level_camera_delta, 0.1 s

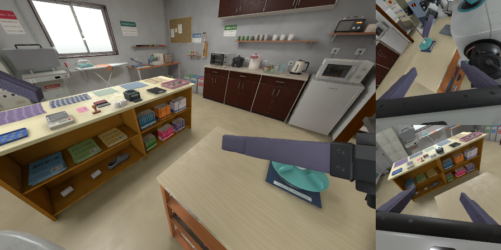R 124 162 174, -55 46 69, 83 41 39, 128. L -217 78 97, 79 60 14, -9 34 -93, 128. Base. Camera 531, 0 56 83, 100 0 0

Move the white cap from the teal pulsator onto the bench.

R500500500 L500500500500500500500 B500500430
